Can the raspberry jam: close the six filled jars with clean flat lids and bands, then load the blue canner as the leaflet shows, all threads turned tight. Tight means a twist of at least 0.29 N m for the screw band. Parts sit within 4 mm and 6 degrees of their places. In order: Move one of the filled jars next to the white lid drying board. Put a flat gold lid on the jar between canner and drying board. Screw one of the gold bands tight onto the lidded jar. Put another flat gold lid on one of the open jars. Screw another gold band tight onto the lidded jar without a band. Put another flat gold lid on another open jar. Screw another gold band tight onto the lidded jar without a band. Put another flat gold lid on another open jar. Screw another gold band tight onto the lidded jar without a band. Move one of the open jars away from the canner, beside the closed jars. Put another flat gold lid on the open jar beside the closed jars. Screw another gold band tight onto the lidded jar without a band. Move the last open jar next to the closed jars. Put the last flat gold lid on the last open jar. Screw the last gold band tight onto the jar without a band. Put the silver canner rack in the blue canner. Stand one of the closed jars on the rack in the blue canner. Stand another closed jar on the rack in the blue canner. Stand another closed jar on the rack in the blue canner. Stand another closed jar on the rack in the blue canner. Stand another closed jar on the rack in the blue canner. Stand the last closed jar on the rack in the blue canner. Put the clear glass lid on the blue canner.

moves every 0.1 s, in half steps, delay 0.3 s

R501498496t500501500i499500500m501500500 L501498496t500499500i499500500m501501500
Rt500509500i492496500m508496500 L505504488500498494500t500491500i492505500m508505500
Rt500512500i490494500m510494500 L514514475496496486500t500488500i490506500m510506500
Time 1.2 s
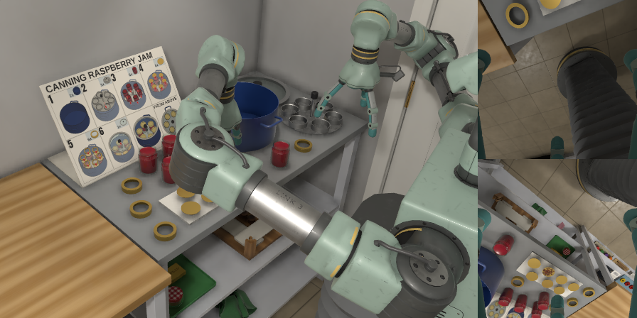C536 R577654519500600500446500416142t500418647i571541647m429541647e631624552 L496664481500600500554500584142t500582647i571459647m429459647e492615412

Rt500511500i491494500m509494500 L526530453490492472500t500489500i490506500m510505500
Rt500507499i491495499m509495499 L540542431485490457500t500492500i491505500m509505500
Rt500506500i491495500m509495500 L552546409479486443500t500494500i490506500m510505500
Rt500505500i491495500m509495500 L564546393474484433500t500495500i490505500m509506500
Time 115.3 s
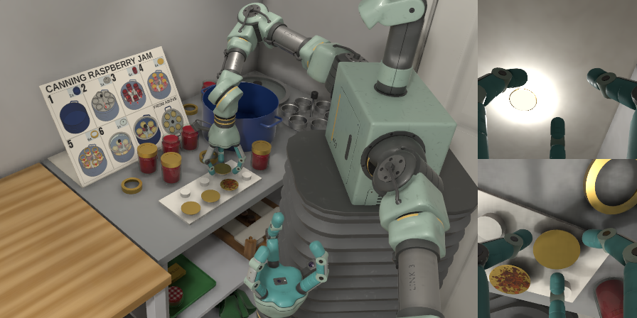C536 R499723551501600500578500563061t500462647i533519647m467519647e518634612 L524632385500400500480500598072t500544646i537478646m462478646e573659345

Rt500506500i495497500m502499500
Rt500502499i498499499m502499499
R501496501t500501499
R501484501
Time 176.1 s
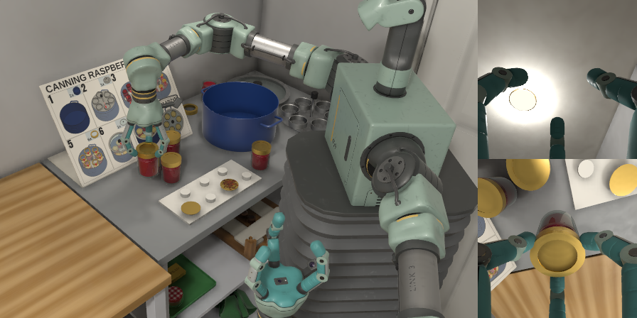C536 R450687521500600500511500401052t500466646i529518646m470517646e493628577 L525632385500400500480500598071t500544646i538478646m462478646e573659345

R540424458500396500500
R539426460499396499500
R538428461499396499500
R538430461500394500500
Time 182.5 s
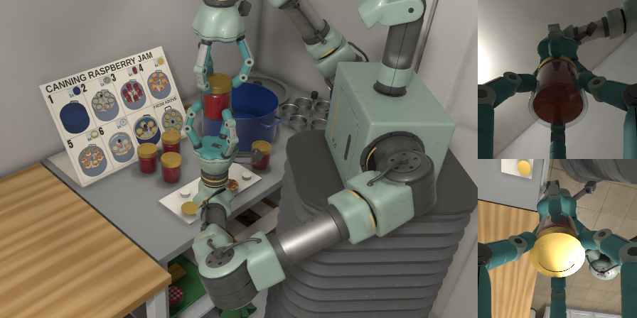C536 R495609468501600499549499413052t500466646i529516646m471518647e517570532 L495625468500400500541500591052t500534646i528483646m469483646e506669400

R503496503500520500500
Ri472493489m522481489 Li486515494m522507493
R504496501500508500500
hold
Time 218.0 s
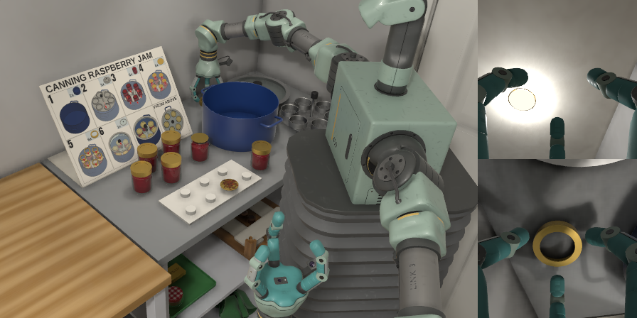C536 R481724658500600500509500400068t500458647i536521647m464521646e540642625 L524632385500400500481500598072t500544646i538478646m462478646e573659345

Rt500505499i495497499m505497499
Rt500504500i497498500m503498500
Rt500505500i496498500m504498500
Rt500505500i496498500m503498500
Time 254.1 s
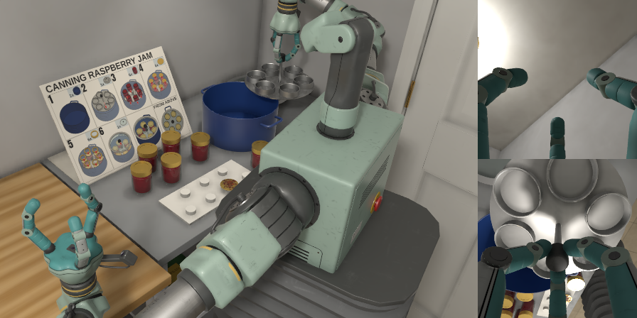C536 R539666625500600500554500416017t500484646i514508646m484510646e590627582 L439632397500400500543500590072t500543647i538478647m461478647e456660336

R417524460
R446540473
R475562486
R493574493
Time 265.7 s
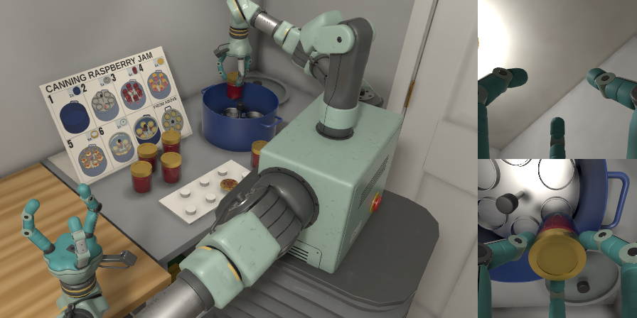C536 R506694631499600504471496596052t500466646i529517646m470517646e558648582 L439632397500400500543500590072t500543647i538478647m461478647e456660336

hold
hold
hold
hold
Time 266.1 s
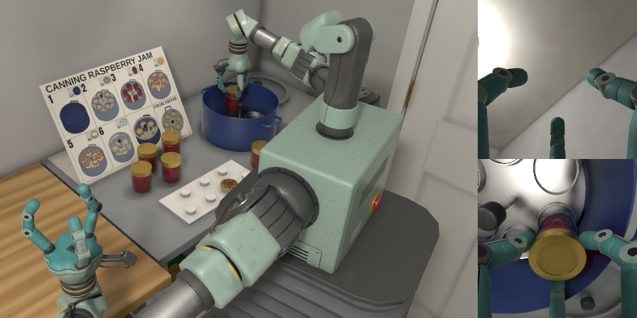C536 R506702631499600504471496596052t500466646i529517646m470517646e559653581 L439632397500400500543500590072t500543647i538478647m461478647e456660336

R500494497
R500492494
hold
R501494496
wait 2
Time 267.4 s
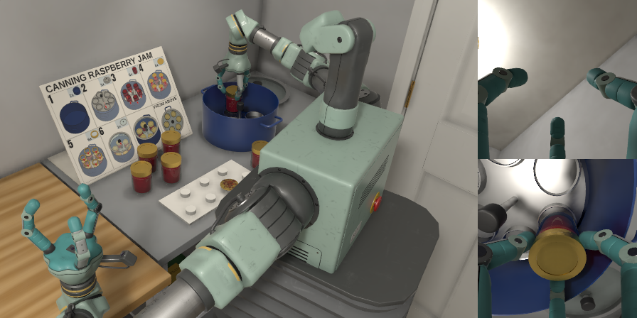C536 R505702631498600504471496596052t500466646i529517646m470517646e559653581 L439632397500400500543500590072t500543647i538478647m461478647e456660336

R501508496
R501508496
R501508496
R503508497
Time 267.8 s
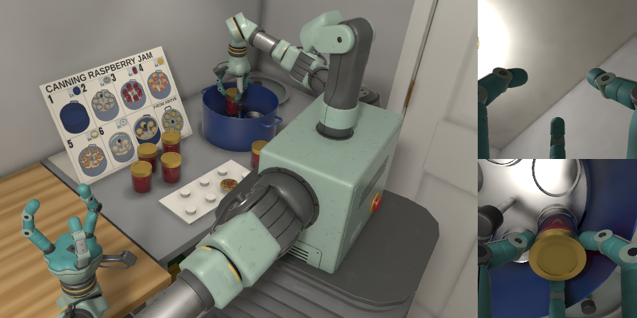C536 R505705631498600504471496596052t500466646i529517646m470517646e558655581 L439632397500400500543500590072t500543647i538478647m461478647e456660336

R501508499
R501508499
R503508497t500509497i488494496m512493496
Rt500501500i499500500m501500500
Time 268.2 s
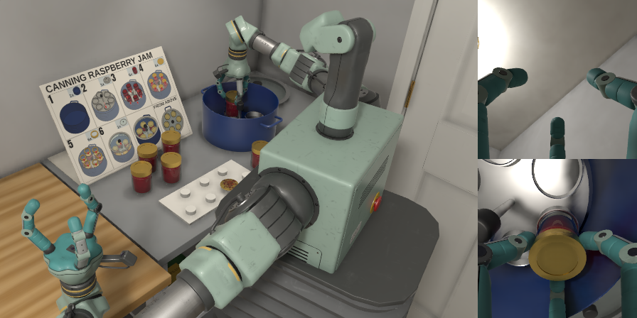C536 R505707631498600504471496596052t500466646i529517646m470517646e558657581 L439632397500400500543500590072t500543647i538478647m461478647e456660336

Rt500499500i501501500m499501500
R501496499t500497500i502501500m498501500
Rm499501500
hold
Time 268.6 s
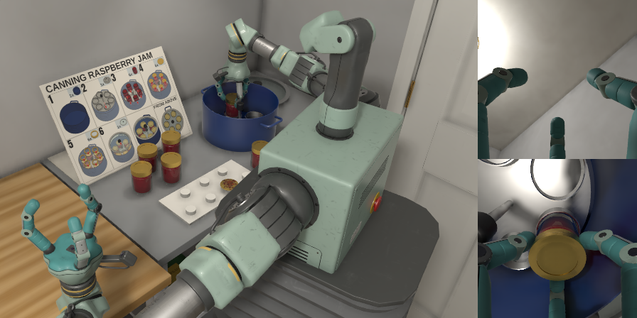C536 R505709631498600504471495596055t500465647i530518647m469518647e558658580 L439632397500400500543500590072t500543647i538478647m461478647e456660336

hold
hold
R501478499m499501499
R503458497500498500500t500497500i504503499m496504499
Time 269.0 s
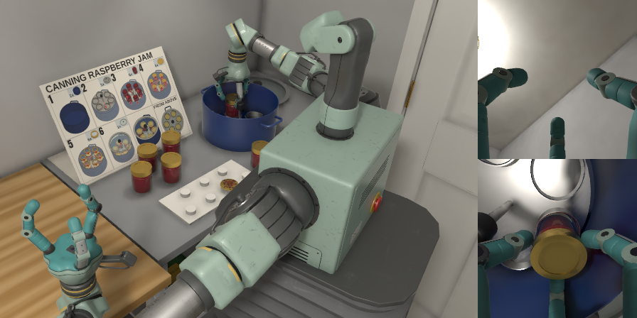C536 R505709631498600504471495596058t500462647i532519647m468518647e558658580 L439632397500400500543500590072t500543647i538478647m461478647e456660336

R505432491500492500500t500496500i505503499m494504499
R509418478500484500500i504502500m495504500
R519416449499470499500t500498500m498501500
R530424419499454499500
R541444389499438499500m501499500
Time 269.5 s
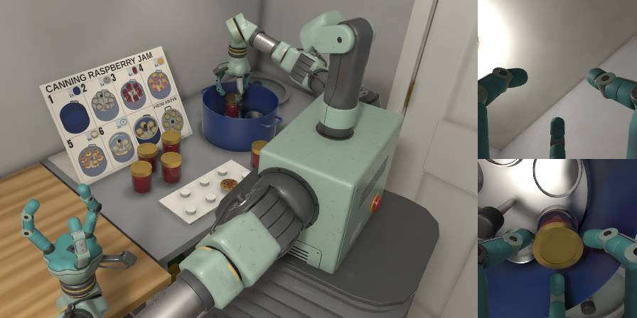C536 R506701630498600505468495595067t500459646i536521646m464521646e560653582 L439632397500400500543500590072t500543647i538478647m461478647e456660336

R547462370496428499500
R549480359496420496500e586488500
R549492356496414496500
R549504356496412496500
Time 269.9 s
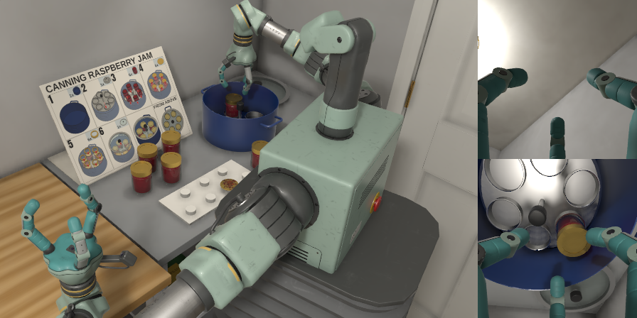C536 R509689618498600505446495584069t500458646i537521646m463522646e571650583 L439632397500400500543500590072t500543647i538478647m461478647e456660336

R548512357496414496500
R548526360496418496500
R545540369497426497500
R537556393497440497500
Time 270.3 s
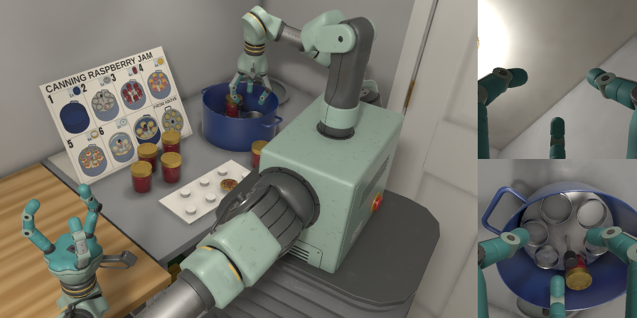C536 R519687590498600502409497541068t500458646i537521646m463521646e589648582 L439632397500400500543500590072t500543647i538478647m461478647e456660336

R527564422499454499500
R516560455497470500500
R510548477497482500500
R505528491497490500500
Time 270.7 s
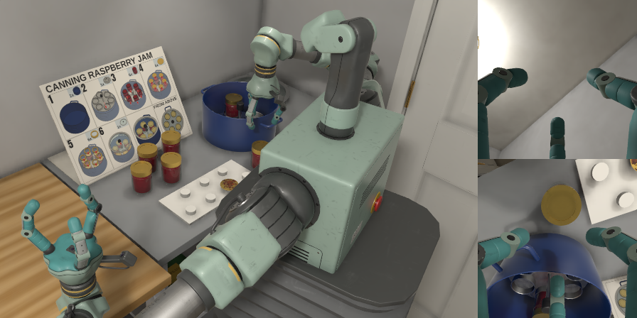C536 R526695568499600501400499499068t500458646i537521646m463521646e594651581 L439632397500400500543500590072t500543647i538478647m461478647e456660336

hold
R501502499
hold
R501498499
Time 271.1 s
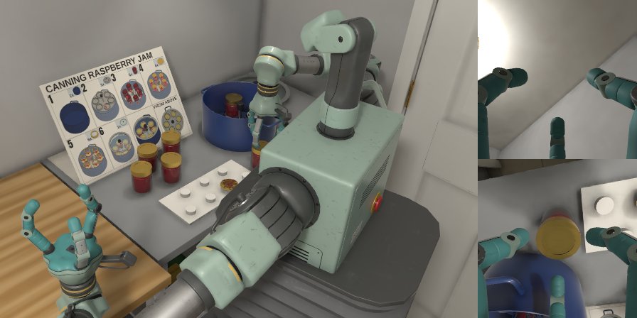C536 R527703564500600500401500487068t500458646i537521646m463521646e596653580 L439632397500400500543500590072t500543647i538478647m461478647e456660336

hold
hold
hold
R501498501
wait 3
R501504499
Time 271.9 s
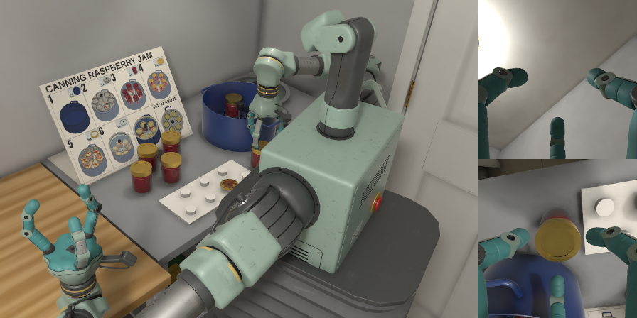C536 R527704564499600500401499487068t500458646i537521646m463521646e596653580 L439632397500400500543500590072t500543647i538478647m461478647e456660336

R501512499
R501524499
R501530499
R501530499
R501524499
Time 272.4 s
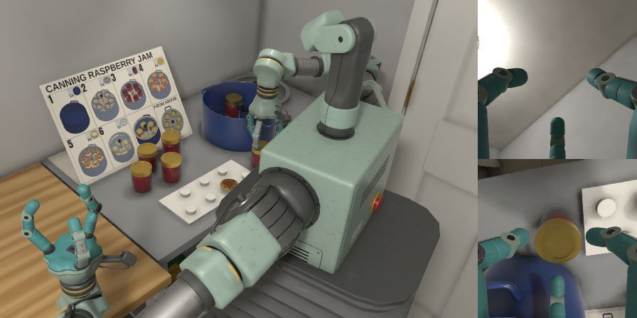C536 R527706564500600500401500487068t500458646i537521646m463521646e596654580 L439632397500400500543500590072t500543647i538478647m461478647e456660336

R501516499
R501510499
R503506500
Rt500502500i498499500m502499500
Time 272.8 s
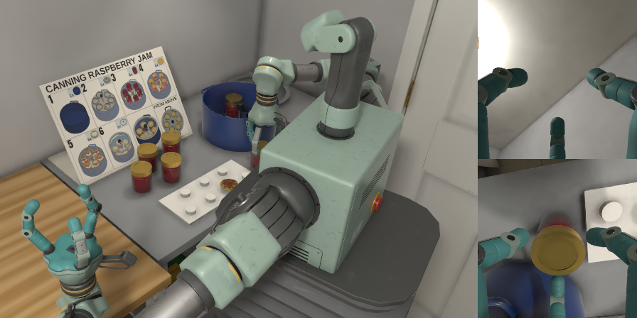C536 R527711564500600500401500487068t500458646i537521646m463521646e596656580 L439632397500400500543500590072t500543647i538478647m461478647e456660336

R503500500t500504499i495497499m505497499
Rt500503500i497499500m502499500
Rt500504500i496498500m504498500
Rt500504501i497498501m503498501
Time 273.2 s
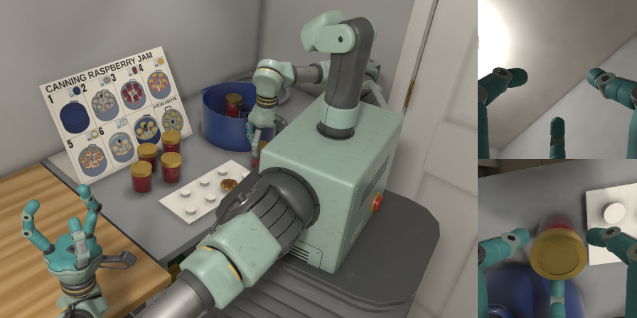C536 R527712564500600500401499487064t500460646i535520646m465520646e596656580 L439632397500400500543500590072t500543647i538478647m461478647e456660336

Rt500504500i496498500
Rt500505500i501500500m504498500
Rt500501500m504498500
Ri499499500m501499500
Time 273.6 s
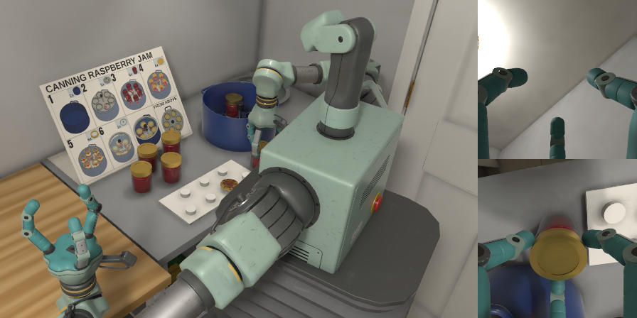C536 R527712564500600500401499487057t500465647i532519647m469518647e596656580 L439632397500400500543500590072t500543647i538478647m461478647e456660336

R501498499t500508498i489494497m509495497
R501494499t500515495i481489494m517490493
R501476499t500519493i477486491m522487490
R501450499
R501412499m521487491
R500380503t500517494
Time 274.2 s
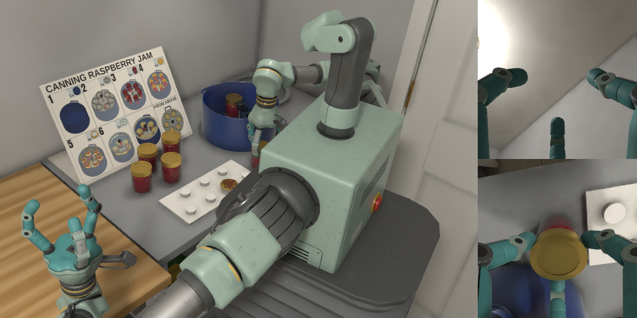C536 R527712564500600500401500487053t500467646i531518646m471517646e596656580 L439632397500400500543500590072t500543647i538478647m461478647e456660336

R491358516501506501500
R479354532500512500500
R459370560500516500500
R441394587499520501500e438438512 Le497502503
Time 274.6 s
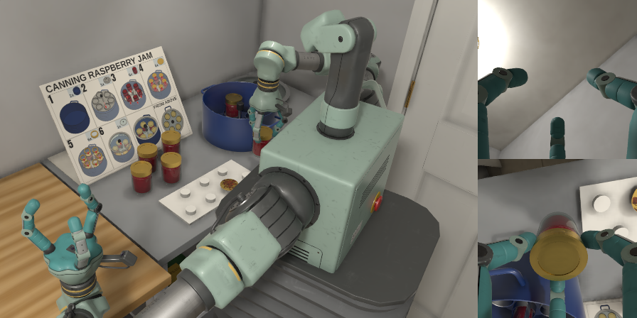C536 R527696564499600500401499487052t500467646i531518646m472517646e595652581 L439632397500400500543500590072t500543647i538478647m461478647e456660336

R428424610500522503500e435436509 Le497502503
R422446623502524504500e431442505
R418468630503524503500e415456502
R415486633503524503500e402464498
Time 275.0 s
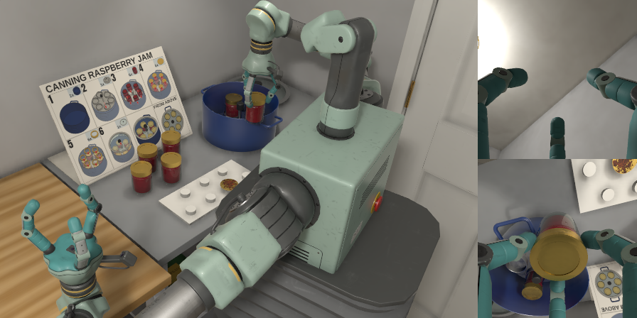C536 R519674576499600499400499497052t500467646i531518646m472517646e586642583 L439632397500400500543500590072t500543647i538478647m461478647e456660336

R416512629503522503500e399478493
R423532619504520504500
R440566594504518504500
R459594563503514503500
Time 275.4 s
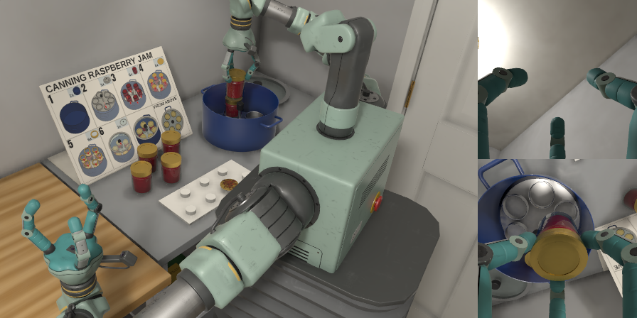C536 R502670603497600499401497514052t500467646i531518646m471517646e568632583 L439632397500400500543500590072t500543647i538478647m461478647e456660336

R481618534
R494624513
R501608501
R503578497
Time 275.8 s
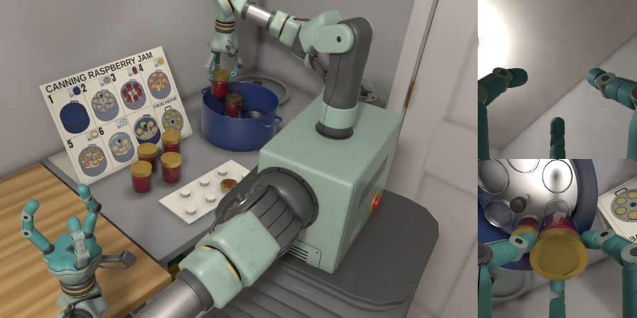C536 R493685617496600500403496523052t500467646i531518646m471517646e556638582 L439632397500400500543500590072t500543647i538478647m461478647e456660336

R503542497
hold
Ri478486491m520487492
hold
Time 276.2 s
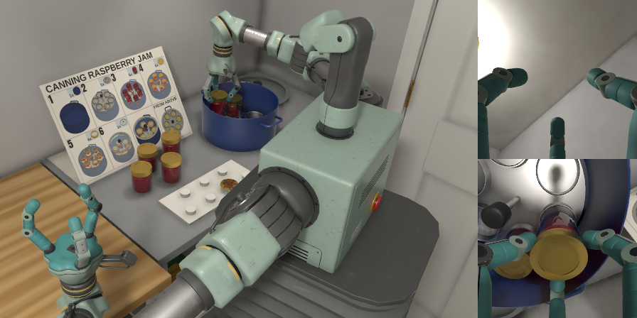C536 R493700617496600501403496523052t500467646i531518646m471516646e556646582 L439632397500400500543500590072t500543647i538478647m461478647e456660336

hold
R501498499
R501502499
R503506497
R503508497
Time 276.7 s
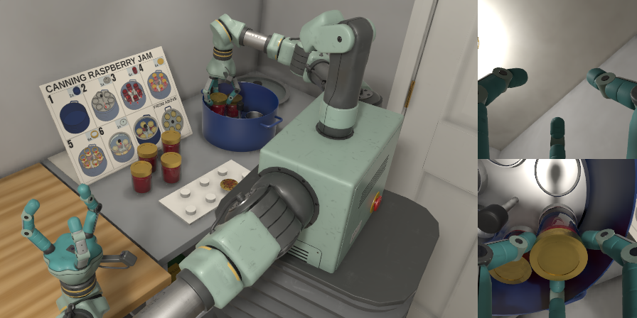C536 R493702617496600501403496523052t500467646i531518646m471516646e557647582 L439632397500400500543500590072t500543647i538478647m461478647e456660336

R503508497
R503508497
R501508499
R501508499
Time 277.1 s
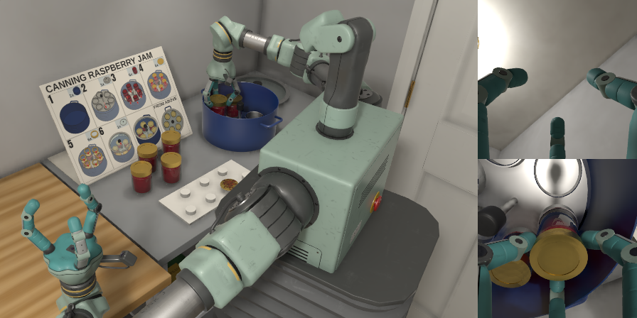C536 R493704617496600501403496523052t500467646i531518646m471516646e557649582 L439632397500400500543500590072t500543647i538478647m461478647e456660336

R501508499
R503508497
R503508497
R503508497
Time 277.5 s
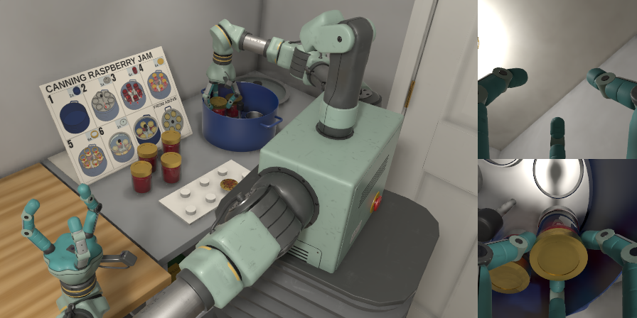C536 R493706617496600501403496523052t500467646i531518646m471516646e557650581 L439632397500400500543500590072t500543647i538478647m461478647e456660336

R501506499t500509498i489492497m510493497
Rt500499500i499500500m501500500
Rt500499500i501501500m499501500
Rt500498500i502501500m498501500
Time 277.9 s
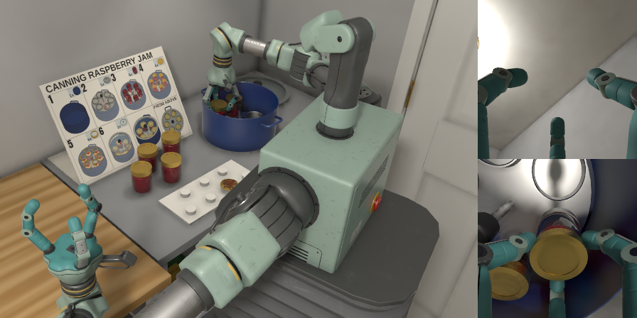C536 R493709617496600501403496523052t500467646i531518646m471516646e557651581 L439632397500400500543500590072t500543647i538478647m461478647e456660336

hold
hold
hold
Rm500500499
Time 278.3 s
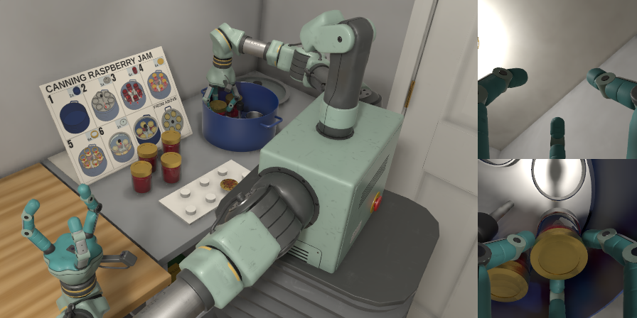C536 R493709617496600501403495523057t500464647i533519647m469518647e557651581 L439632397500400500543500590072t500543647i538478647m461478647e456660336

Ri500501499
hold
Rm500501500
hold
R501486499
R500468497
R500442497501498499500t500495500i505503500m495503500
R500418494501496499500i506504500
R492410482500486500500t500495500i504502500
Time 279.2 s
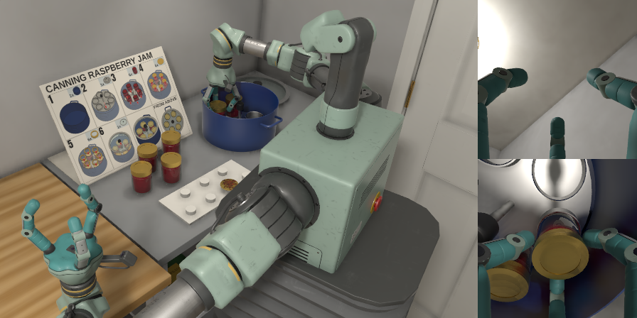C536 R493708617495600501403495523058t500464647i534519646m468518646e557650581 L439632397500400500543500590072t500543647i538478647m461478647e456660336

R477416463500476500500i500500501
R454438434500460497500
R434464409500444497500
R419490390500430497500i499499500
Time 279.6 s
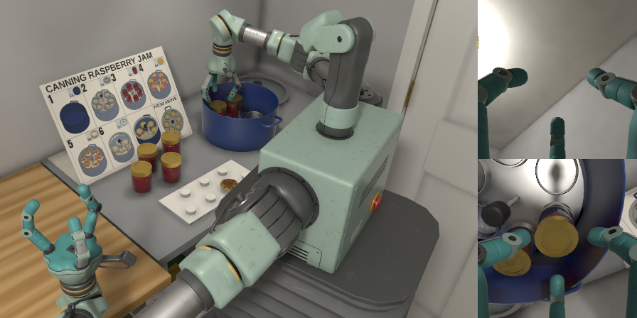C536 R492696616496600501402496520068t500459647i538522646m464521646e556644582 L439632397500400500543500590072t500543647i538478647m461478647e456660336

R416512381500422497500
R416528381501420496500
R419540384501422496500
R424546394501432499500
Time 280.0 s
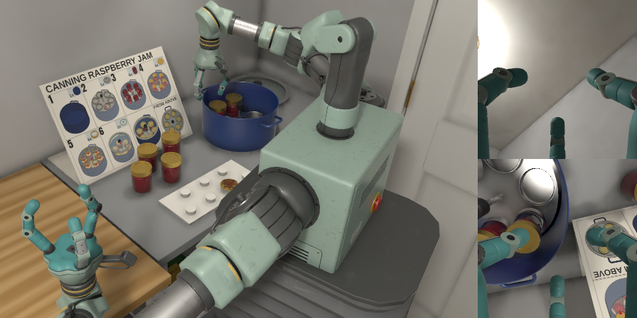C536 R479689599497600500402497482069t500458647i537521647m464521646e547640580 L439632397500400500543500590072t500543647i538478647m461478647e456660336

R436550407500446500500
R454548432500462500500
R472540456500476500500
R488526478
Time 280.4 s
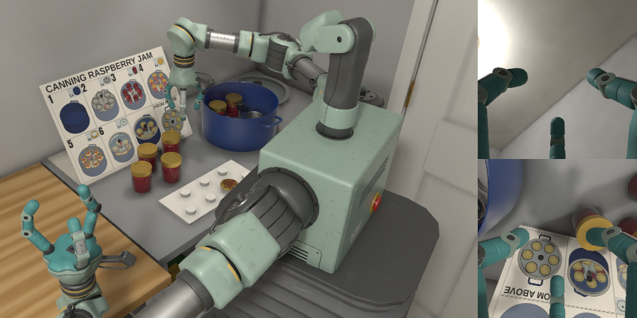C536 R466695581500600500418500443068t500458647i537521647m464521646e536642576 L439632397500400500543500590072t500543647i538478647m461478647e456660336

R497512492
hold
hold
hold
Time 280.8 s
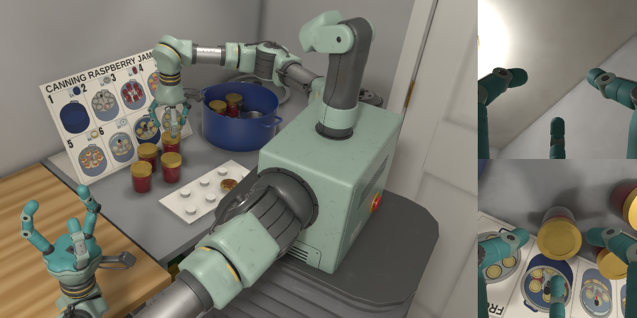C536 R459703571500600500430500429068t500458647i537521647m464521646e529646572 L439632397500400500543500590072t500543647i538478647m461478647e456660336

hold
R504498501
R506498503
hold
R504498501500498500500
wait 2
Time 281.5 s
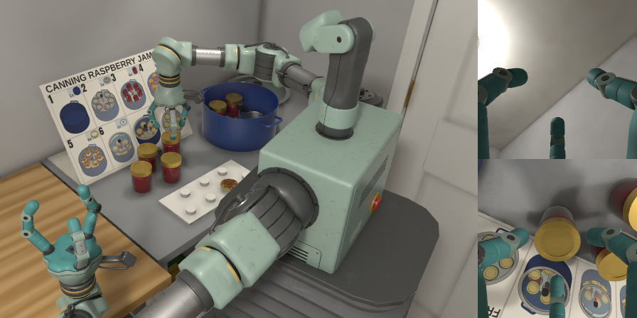C536 R458703571500600500430500429068t500458647i537521647m464521646e530647572 L439632397500400500543500590072t500543647i538478647m461478647e456660336

hold
R503504500
R503510500
R503522500
R501530499
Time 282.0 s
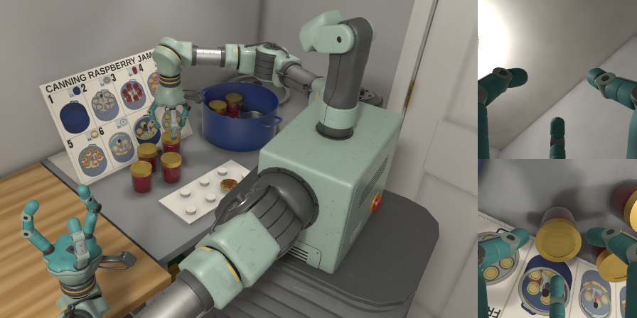C536 R459704572500600500430500428068t500458647i537521647m464521646e530647572 L439632397500400500543500590072t500543647i538478647m461478647e456660336

R501530499
R503524500
R503516500
R503510500
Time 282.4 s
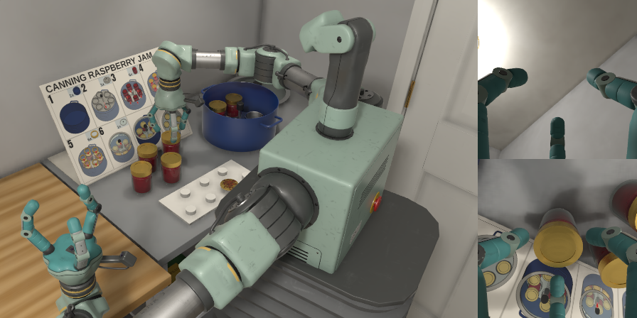C536 R458708571500600500430500428068t500458647i537521647m464521646e529650571 L439632397500400500543500590072t500543647i538478647m461478647e456660336

R503504500
R503502500
Rt500505500i494497499m505497500
Rt500503500i497498500m502499501
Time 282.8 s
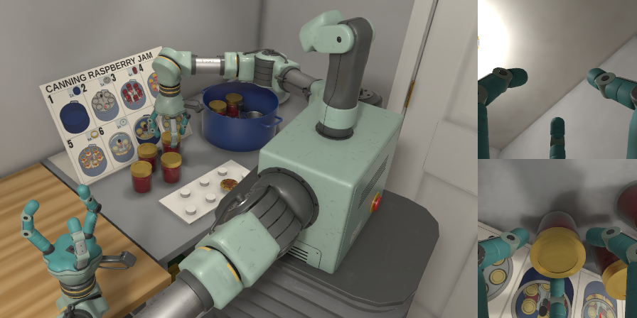C536 R458711571500600500430500428068t500458647i537521647m464521646e529651571 L439632397500400500543500590072t500543647i538478647m461478647e456660336

Rt500505500i496498500m504498500
Rt500505500i496498500m504498500
Rt500505500i496498500m504498500
Rt500505500i496497500m504498500
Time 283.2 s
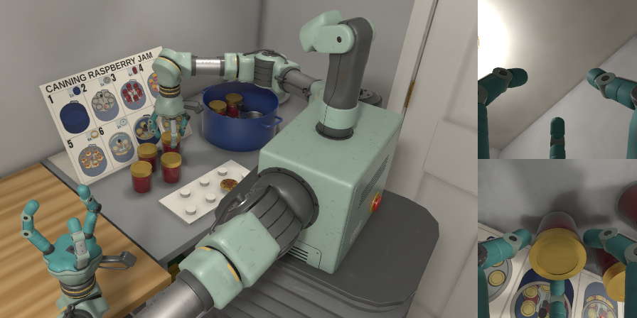C536 R458712571500600500430500428062t500461647i533519646m466519647e529652571 L439632397500400500543500590072t500543647i538478647m461478647e456660336

Rt500503499i496498499m504498499
Rt500510497i488493496m512493496
Rt500516494i480488492m520488492
R503494500t500518494i478487491m522487491
R503476500
R504452501
R510416507
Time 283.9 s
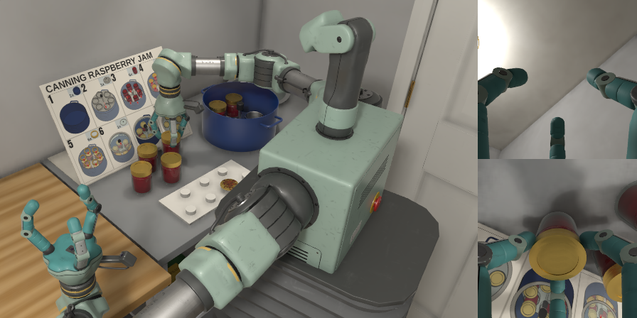C536 R458712571500600500430500428053t500466646i530517646m470517646e529652571 L439632397500400500543500590072t500543647i538478647m461478647e456660336

R523388513
R545372530499498501500
R568372545497498503500
R590384562
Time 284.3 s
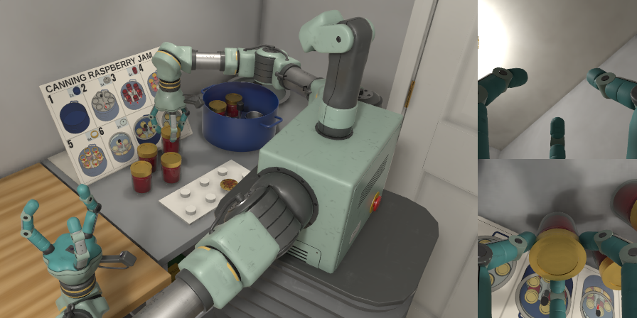C536 R459703572500600500430500428052t500466646i529517646m470517646e531644573 L439632397500400500543500590072t500543647i538478647m461478647e456660336

R603398571496500502500
R613420578
R616440580496500502500
R610472575
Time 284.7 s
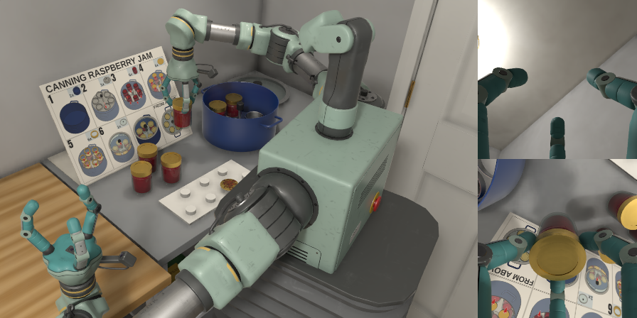C536 R469683579498600499431498428052t500466646i529517646m470517646e540634577 L439632397500400500543500590072t500543647i538478647m461478647e456660336

R595506564
R566550543500498500500
R540586525
R516612509500500500500
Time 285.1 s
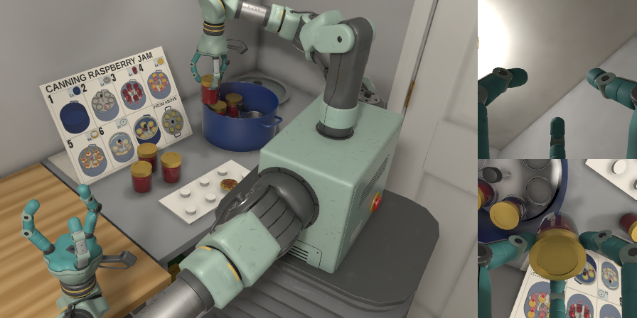C536 R491672595497600497431496428052t500466646i529517646m470517646e563628583 L439632397500400500543500590072t500543647i538478647m461478647e456660336

R507618501
R504598498
R503570497
R503534497
